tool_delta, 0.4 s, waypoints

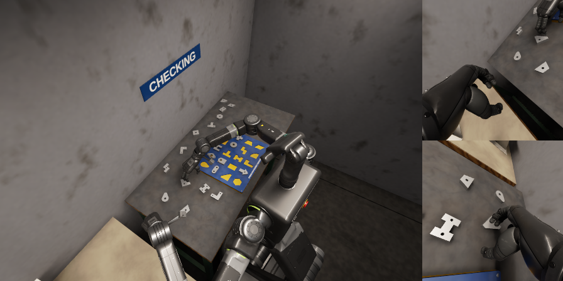R -144 1144 704, 1 100 1, -80 2 -60, 60, tips 15 10 124, 24 84 125, 6 85 126, -10 40 66, -21 39 59. L -251 984 348, 0 100 0, 63 0 -78, 44, tips 15 -17 124, 24 -76 125, 7 -76 125, -10 -40 66, -21 -39 59. Base. Camera 2050, -2 76 65, 100 3 0

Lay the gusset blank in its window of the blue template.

R491553518498500451499t500500500i500500500m500500500r500500500l500500500 L499500500500500500499t500501500m500500500r500500500l500500500
